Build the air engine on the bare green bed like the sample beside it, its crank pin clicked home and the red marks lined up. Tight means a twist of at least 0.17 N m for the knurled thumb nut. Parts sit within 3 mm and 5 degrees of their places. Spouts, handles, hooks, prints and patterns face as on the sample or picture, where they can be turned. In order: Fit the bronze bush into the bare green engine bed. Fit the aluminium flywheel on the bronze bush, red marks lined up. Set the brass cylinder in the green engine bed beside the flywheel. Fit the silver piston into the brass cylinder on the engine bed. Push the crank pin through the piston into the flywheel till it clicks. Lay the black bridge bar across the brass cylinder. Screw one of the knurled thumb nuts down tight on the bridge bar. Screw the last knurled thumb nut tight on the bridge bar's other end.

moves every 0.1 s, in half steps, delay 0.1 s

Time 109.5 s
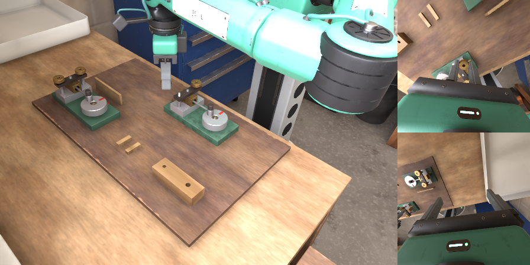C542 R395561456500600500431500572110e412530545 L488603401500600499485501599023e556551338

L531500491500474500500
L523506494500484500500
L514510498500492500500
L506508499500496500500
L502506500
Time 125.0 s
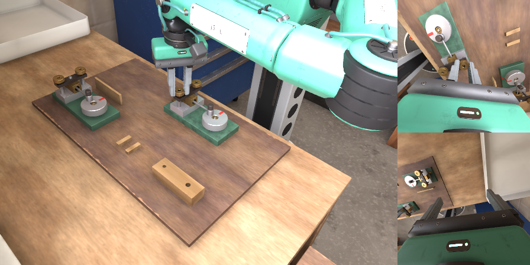C542 R395561456500600500431500572110e412531544 L493608399500600500402500480022e561555337

L502498502500586502500
L502498502500600502500e500496500
L502498502500606502500
L502498502500610502500
L502498500500610502500
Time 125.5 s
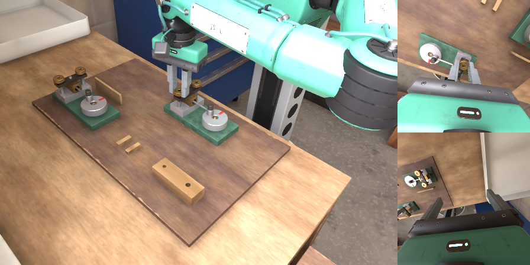C542 R395561456500600500431500572110e412531544 L493608399500600500417500556022e561555337

L502498500500608502500
L502498500500608502500e498496502
L502498500500608502500
L502498500500608502500
L502498500500608502500
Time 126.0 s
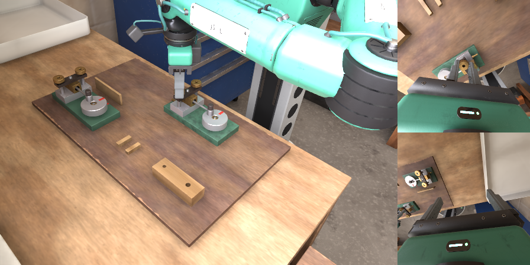C542 R395561456500600500431500572110e412530545 L493608399500600500501500600022e561555337

L502498500500610502500
L502498500500608502500e500494500
L502498500500608502500
L502498500500610500500
L502498500500608502500
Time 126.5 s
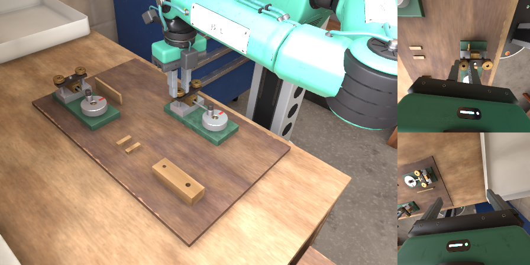C542 R395561456500600500431500572110e412531544 L493608399500600500589500546022e561555337

L502498500500608502500
L502498500498608502500e500494500
L502498500498608502500
L502498500498608502500
L502498500500610502500
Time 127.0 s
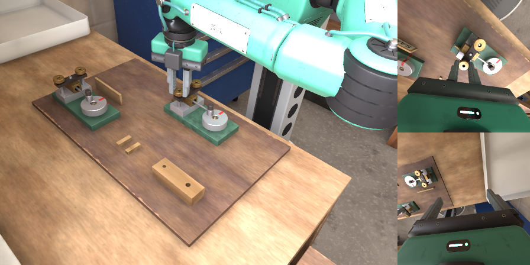C542 R395561456500600500431500572110e412531544 L493608399500600500592500461022e561555337

L502498500500610502500
L502498500500608502500e500494500
L502498500500610502500
L502498500500608502500
L502496500500608502500
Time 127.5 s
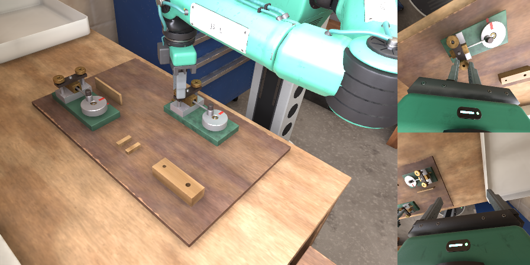C542 R395561456500600500431500572110e412531544 L493608399501600499517499401022e561554337

L502496500500606502500
L502496500502584502500e502496500
L502496500502554502511
L502496500500512502500
L502496500500472500500
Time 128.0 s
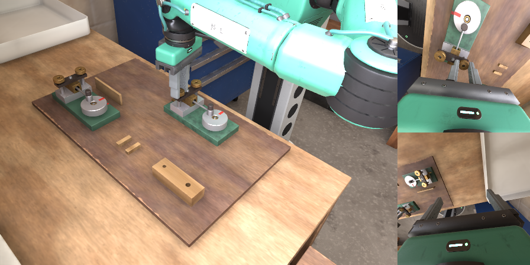C542 R395561456500600500431500572110e412531544 L493608399500600500448500414033e561554337

L502500502502432500500
L502500502502404500500
L502500500500392500500
L502498500500392500500
L502498502500390500500e498494500
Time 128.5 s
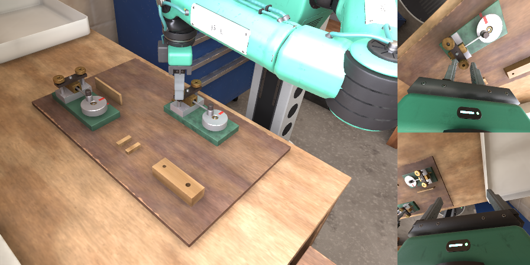C542 R395561456500600500431500572110e412531544 L493608399500600500518500402033e561555337

L504498501500392500500
L504498499500394500500
L502500500500392500500
L502500500500390498500
L502498502500392498500
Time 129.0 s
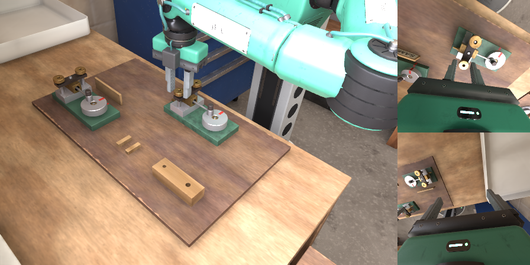C542 R395561456500600500431500572110e412531544 L493608399499600499592500461033e561555337

L502498500500390500500e500500500
L502498500500390500500
L504500499500392500500
L502500502500392500500e498500500
L502498500500390500500
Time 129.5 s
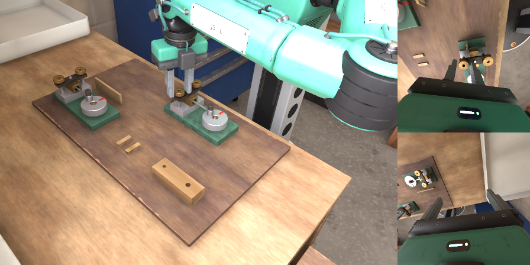C542 R395561456500600500431500572110e412530545 L493608399500600499584500555033e561555337

L502498500500390500500
L504498499500392500500
L502498502500392500500e502500498
L502498502500392500500
L502498500500392500500
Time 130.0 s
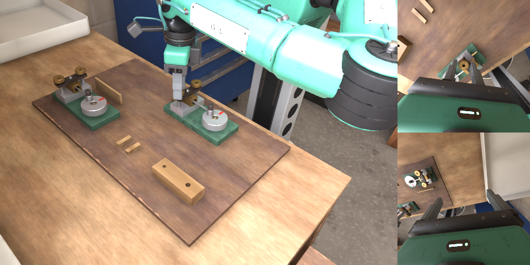C542 R395561456500600500431500572110e412531544 L493608399500600499490501599033e561555337

L502500500500392500500e500502500
L502500500500390500500
L502498500500392500500
L504498499500392502500e506500497
L502498500500390502500
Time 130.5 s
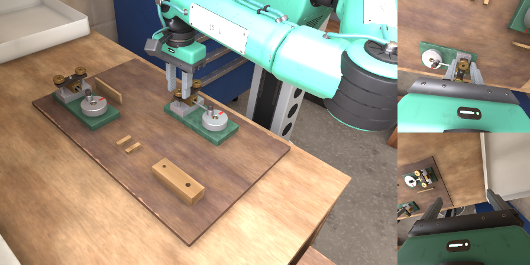C542 R395561456500600500431500572110e412531545 L493608399500600499411501546033e561555337

L502498502502394500500
L502498502502406500500
L504500499500424500500
L504498499500456500500
L502498502500484500500
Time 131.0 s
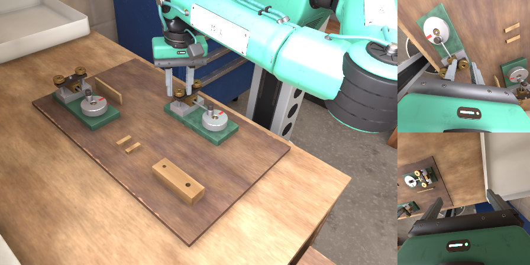C542 R395561456500600500431500572110e412531544 L493608399500600500403500475033e561556337

hold
L502498500500500500467
L502498500
hold
hold
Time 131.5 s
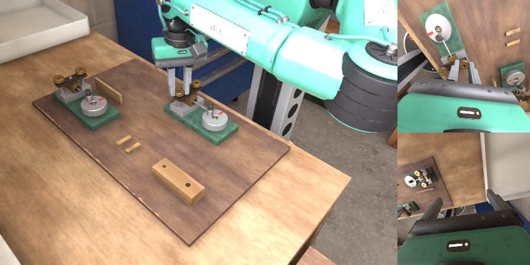C542 R395561456500600500431500572110e412531544 L493608399500600500404500473022e561556337

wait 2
L502498500500530500500e500496500
L502498500500562502500
L502498500500588502500
L502498500500600500500
L502498500498608502500e498494500
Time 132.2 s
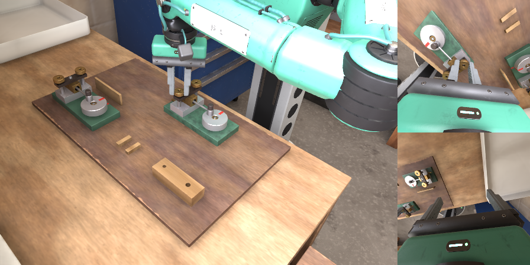C542 R395561456500600500431500572110e412530545 L493608399500600500402500520022e561556337

L502498500498608502500
L502498500500608502500
L502498500500610500500
L502498500500610500500e498496500
L502498500500608502500
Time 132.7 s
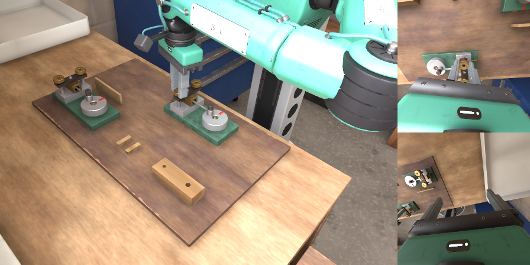C542 R395561456500600500431500572110e412531544 L493608399500600500463500593022e561555337

L502498500500608502500
L502498500500610502500
L502498500500608502500e498498502
L502498500500610502500
L502498500500610502500
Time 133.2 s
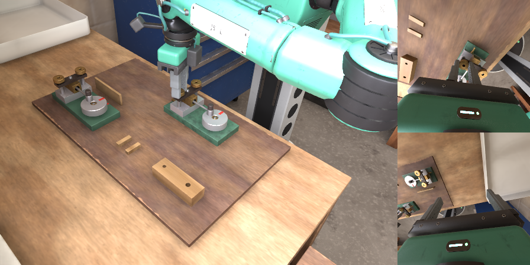C542 R395561456500600500431500572110e412531544 L493608399500600500548500588022e561555337

L502498500500610502500
L502498500500608502500e500494500
L502498502500608502500
L502498502498608502500
L502498502498610502500
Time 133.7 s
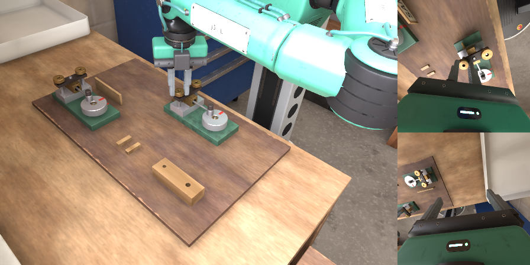C542 R395561456500600500431500572110e412531544 L493608399500600500600500508022e561555337

L502498502500608502500
L502498502500610502500e500496500
L502498502500610502500
L502498502500610502500
L502498500500610502500
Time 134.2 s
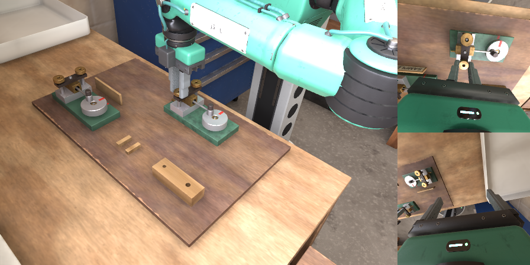C542 R395561456500600500431500572110e412531544 L493608399500600499562499421022e561554337

L502498500500608502500e502500500
L502498500500608502500
L502498500500604502500
L502498500500584500500
L502496500500554500511
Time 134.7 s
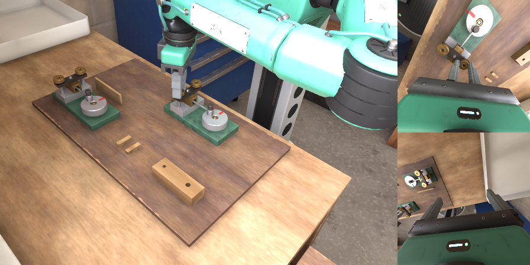C542 R395561456500600500431500572110e412531544 L493608399500600499469499405022e561555337

L502496500500512500500
L502498502502472500500
L502500502502432500500e504498497
L504500499500404500500
L504498499500392500500
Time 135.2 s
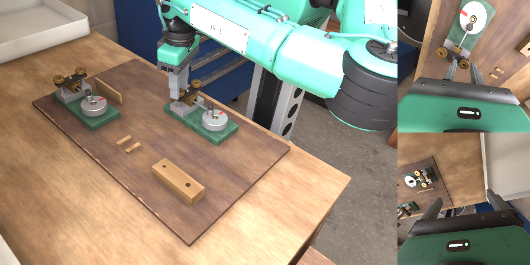C542 R395561456500600500431500572110e412531544 L493608399500600500469500405033e561555337

L502498500500392500500
L502498500500392500500
L502500502500392500500e498494500
L502500502500390500500
L502498500500392498500
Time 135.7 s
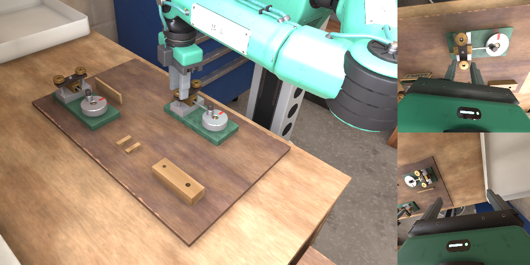C542 R395561456500600500431500572110e412531544 L493608399500600500570500428033e561554337

L502498500500392500500
L504498499500392500500
L504498499500390500500
L502498500500392500500e498496500
L502498502500392500500
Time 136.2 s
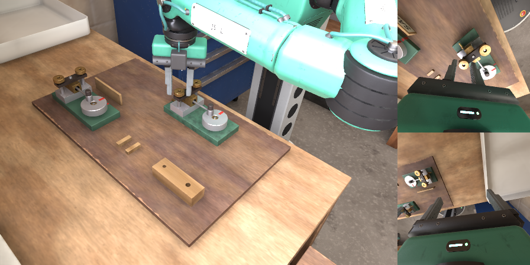C542 R395561456500600500431500572110e412531544 L493608399500600499600500509033e561555337

L502498502502390500500
L502500502502390500500
L502500500500390500500
L502498500500392498500
L504498499500392500500e500494500
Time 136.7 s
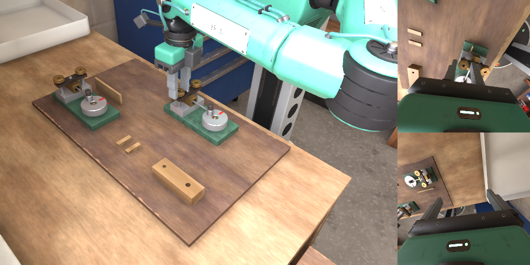C542 R395561456500600500431500572110e412531544 L493608399500600499547501588033e561555337

L504498499500392500500
L502498500500390500500
L502498500502390500500
L502500500502392500500
L502500500500390500500
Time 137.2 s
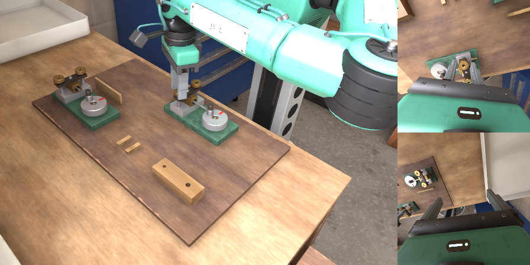C542 R395561456500600500431500572110e412531544 L493608399500600499453501588033e561555337

L502498502500392500500e496498503
L502498502500392500500
L504498501500394500500
L504500499500404500500
L502498500500424500500e500500500
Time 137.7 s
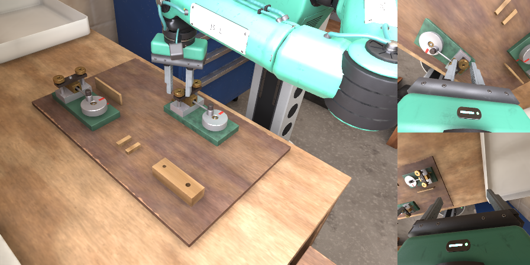C542 R395561456500600500431500572110e412530545 L493608399500600500400500509033e561556337

L502498500500456500500
hold
hold
L502500500500500502467
hold
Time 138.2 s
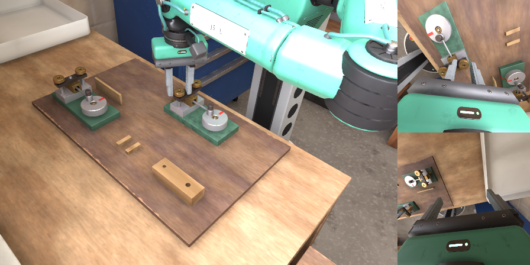C542 R395561456500600500431500572110e412530545 L493608399500600500404500473033e561555337

L502498500500500500500
hold
hold
hold
L502498500500530500500
L502498500500560500500
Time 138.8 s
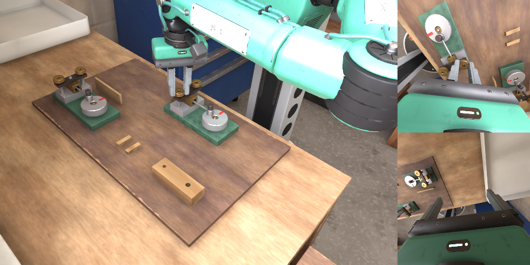C542 R395561456500600500431500572110e412530545 L493608399500600500402500480022e561556337

L502498500500586500500
L502498500500600500500
L502498500500606502500e502496500
L502498500500606502500
L502498500500608502500
